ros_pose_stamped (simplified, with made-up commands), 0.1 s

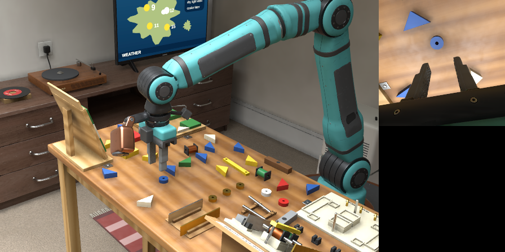R 782 -79 71, -1 0 -100, -10 100 0, 40. Base. Camera 1343 897 702, -51 -75 -42, -83 55 3
pose: {position: {x: 0.7817, y: -0.0787, z: 0.0706}, orientation: {x: 0.050, y: -0.999, z: 0.001, w: 0.003}}
gripper: {position: 0.0399}
base: {forward: 0.0000, left: 0.0000, turn_left: 0.000}

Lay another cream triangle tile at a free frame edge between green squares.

pose: {position: {x: 0.8295, y: -0.0285, z: 0.0657}, orientation: {x: 0.049, y: -0.999, z: -0.002, w: 0.002}}
base: {forward: 0.0000, left: -0.0001, turn_left: 0.000}
